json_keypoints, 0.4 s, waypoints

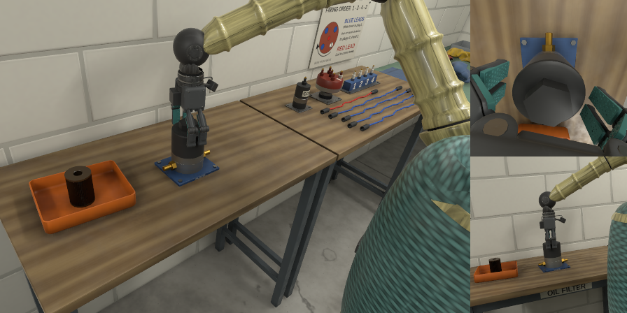R 697 57 962, 0 0 -100, -92 40 0, 112. Camera 123 616 1428, 49 -67 -55, -76 -64 11
{"arm": {"points": [697.2, 56.2, 1081.5, 757.4, 30.4, 961.3, 636.4, 82.9, 961.8]}}

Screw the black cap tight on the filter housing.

{"arm": {"points": [697.0, 56.1, 1110.3, 757.1, 29.9, 990.1, 636.5, 83.3, 990.6]}}
